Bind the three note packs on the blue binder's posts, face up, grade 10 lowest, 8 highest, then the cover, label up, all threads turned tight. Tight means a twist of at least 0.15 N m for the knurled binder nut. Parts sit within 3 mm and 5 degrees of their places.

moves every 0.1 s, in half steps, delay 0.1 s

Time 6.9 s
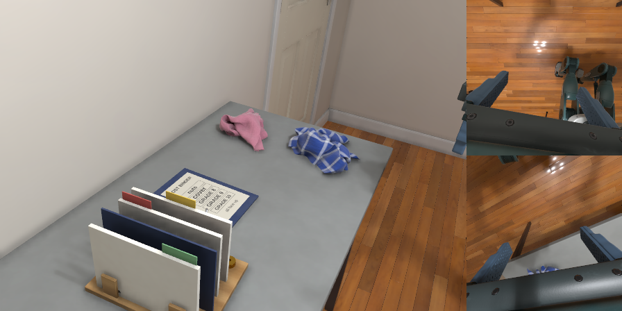C532 R632604442500600500434500425110e703561465 L607592334500600500567500574110e646548271

hold
B503500503
B510501511
B519503522
B529505533
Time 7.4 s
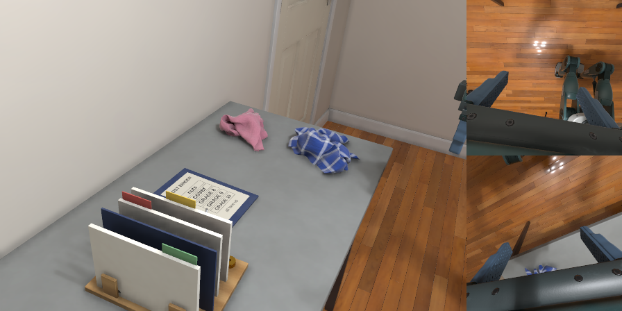C532 R626604442500600500436500423110e696561466 L605592332500600500565500576110e645548271

B538506543
B546508551
B553510559
B558511566
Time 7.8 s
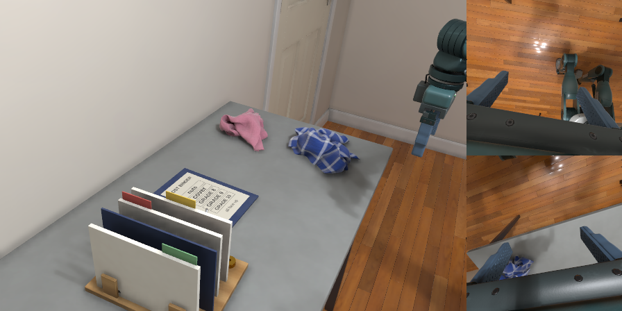C532 R598604436500600500448500414110e664561471 L594592325500600500552500585110e643548270

B562512572
B566513575
B568513577
B568513577
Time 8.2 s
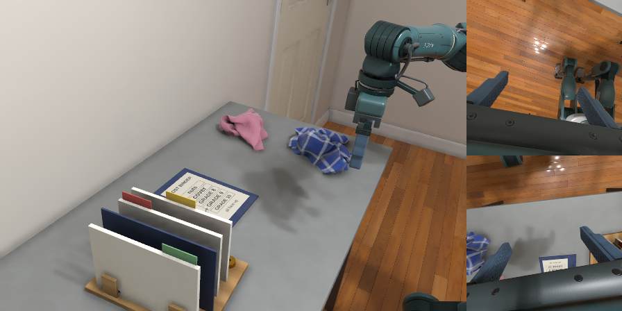C532 R559604420500600500469500405110e616561469 L579592311500600500532500595110e640548268

B566513576
B564513573
B560512569
B555511563
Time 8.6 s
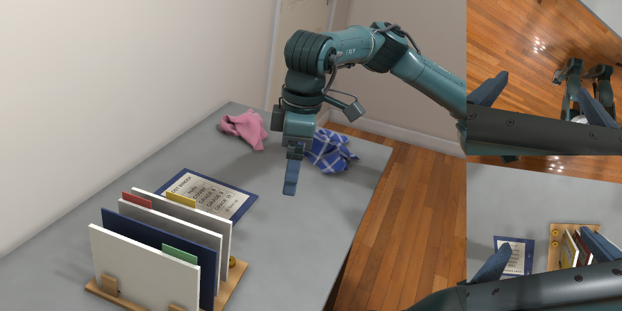C532 R525604396500600500491500400110e570561456 L569592294500600500510500599110e638548265

B549509556
B542507547
B533505538
B524504528
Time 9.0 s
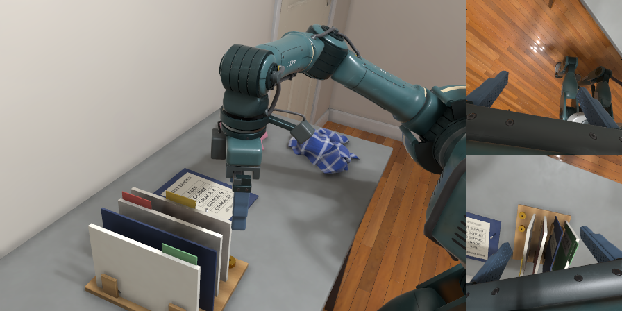C532 R506604376500600500505500400110e541561442 L564593281500600500496500600110e636548264

B514502517
hold
hold
hold
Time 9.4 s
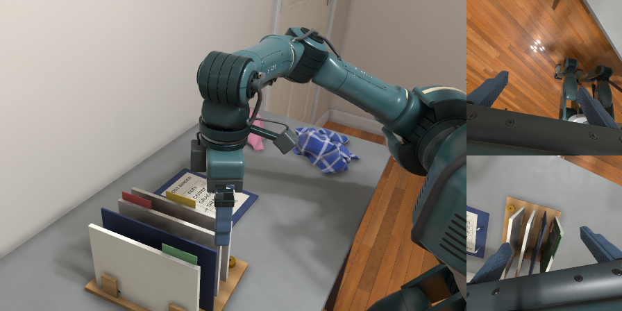C532 R503604372500600500508500400110e536561439 L564592279500600500493500600110e636548263

hold
hold
hold
R497494517501502503460
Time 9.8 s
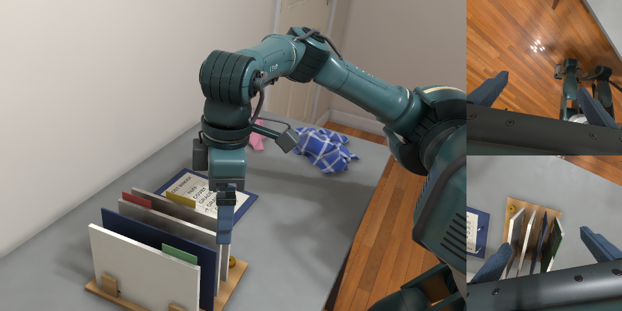C532 R503604372500600500508500400110e536561439 L564592279500600500493500600110e636548263

R491486537502506504460
R483474569504516509460
R478466592504524517460
R475464605506536525460
